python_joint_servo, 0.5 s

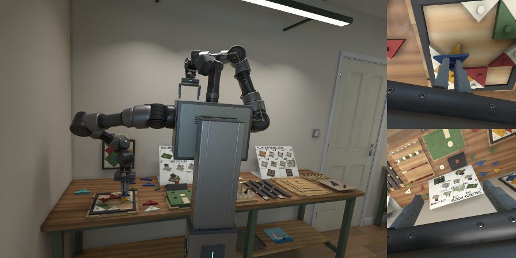R joints 162 -11 -120 82 -44 76 -163, 381 65 1452, 0 0 -100, 0 100 0, 110. L joints 56 77 -103 129 -55 -34 124, 242 426 877, 0 0 -100, 16 99 0, 10. Torso joints 862. Base. Camera -903 260 1434, 97 -18 -14, -17 -98 8
right.servo_j([2.834, -0.192, -2.090, 1.438, -0.765, 1.319, -2.837])
right.gripper.move(0.110)
left.servo_j([0.979, 1.339, -1.798, 2.257, -0.965, -0.588, 2.157])
left.gripper.move(0.010)
torso.move(0.862)
base.move(0.000, 0.000, 0.000)

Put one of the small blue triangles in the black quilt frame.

right.servo_j([2.834, -0.190, -2.088, 1.440, -0.765, 1.316, -2.835])
left.servo_j([0.953, 1.296, -1.883, 2.249, -0.867, -0.660, 2.134])
left.gripper.move(0.000)
